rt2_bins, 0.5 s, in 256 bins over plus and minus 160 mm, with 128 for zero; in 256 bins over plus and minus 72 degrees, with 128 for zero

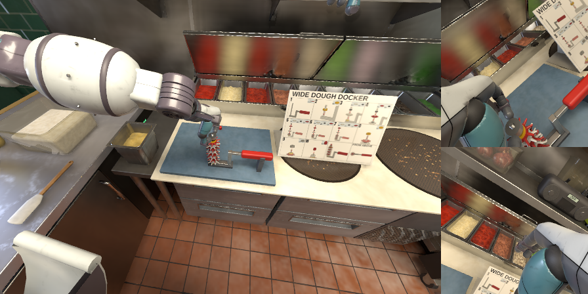R 681 -124 1462, 0 0 -100, 100 0 0, 119, tips 21 -14 152, 30 130 154, 6 130 155. L 561 161 1085, 0 -2 -100, -99 13 0, 18, tips 24 -31 133, 26 -85 135, 9 -54 93. Base. Head 14 48. Camera 155 21 1501, 65 17 -74, 25 -97 0

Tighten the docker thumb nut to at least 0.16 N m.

0 128 128 128 128 128 128 0 128 128 128 128 128 128 128 128 128 127 128 128 129 129 224 217 128 128 128 128 128 128 128 128 128 128 128 128 128 128
